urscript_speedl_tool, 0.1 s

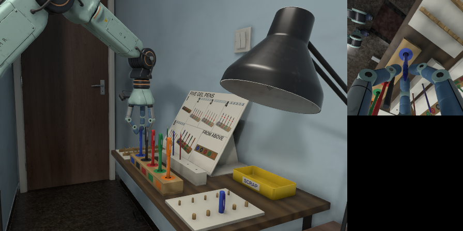R -113 179 927, -1 100 0, 87 1 49, 16, tips 0 -16 147, 14 8 147, -14 8 146. Base. Camera 309, 0 13 99, 100 -2 0

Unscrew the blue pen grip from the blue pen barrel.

speedl(in_tool([0.000, 0.000, 0.000, 0.01, 0.02, 1.98]), a=5)
rq_move(227)
set_thumb([0.000, 0.000, 0.000])
set_index([0.000, 0.000, 0.000])
set_middle([0.000, 0.000, 0.000])
set_base([0.000, 0.000, 0.00])
